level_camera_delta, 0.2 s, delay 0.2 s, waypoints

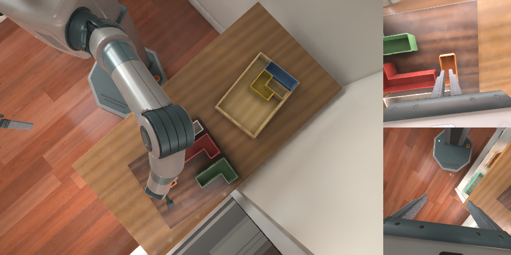R -646 833 104, 0 100 0, 92 0 -40, 128. L -105 1043 -133, 0 100 1, -81 0 -58, 13. Base. Camera 1128, 1 100 9, 100 -1 0

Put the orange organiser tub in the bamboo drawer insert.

R500500501500500500500 L495502495499500501500 B500500500
